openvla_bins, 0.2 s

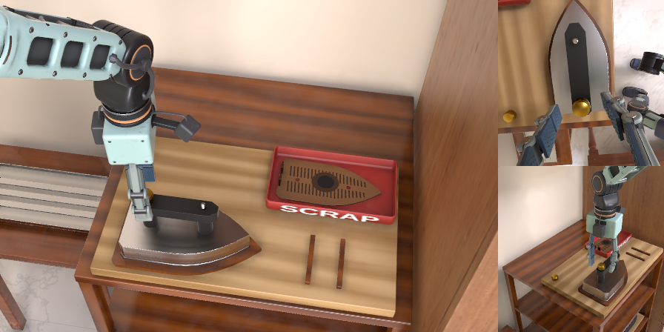R -159 37 1038, 0 61 79, 3 79 -61, 62. Base. Camera 1751, 1 -62 -79

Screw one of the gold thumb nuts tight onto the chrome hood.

128 127 128 128 72 57 41 128 128 128
